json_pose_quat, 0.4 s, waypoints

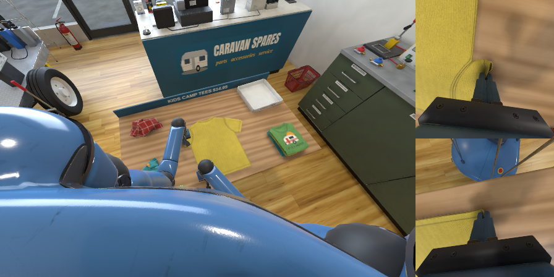R 266 74 14, 0 1 -100, -57 83 1, 2. L 461 280 14, 1 0 -100, -56 83 0, 4. Base. Head 15 62. Camera 90 16 868, 45 12 -88, 26 -97 0
{"right": {"position": [0.266, 0.074, 0.014], "rotation": [0.001, -0.296, 0.955, 0.004], "gripper": 0.002}, "left": {"position": [0.461, 0.280, 0.014], "rotation": [0.005, -0.294, 0.956, 0.000], "gripper": 0.004}, "base": [0.000, 0.000, 0.000], "head": [0.260, 1.083]}

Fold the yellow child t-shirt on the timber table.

{"right": {"position": [0.267, 0.071, 0.016], "rotation": [-0.007, -0.296, 0.955, 0.017]}, "left": {"position": [0.463, 0.277, 0.025], "rotation": [0.005, -0.294, 0.956, 0.008], "gripper": 0.002}}
